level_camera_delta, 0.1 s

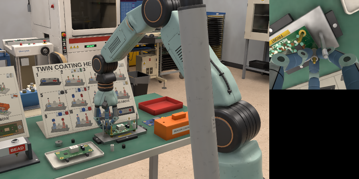R -111 486 1116, 0 100 0, -89 0 46, 8, tips 0 -11 147, 11 6 147, -10 6 147. Base. Camera 1394, 0 29 96, 100 0 0

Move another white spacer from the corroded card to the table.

R500488500500500500492t500509496i490494495m508495496 B500500500
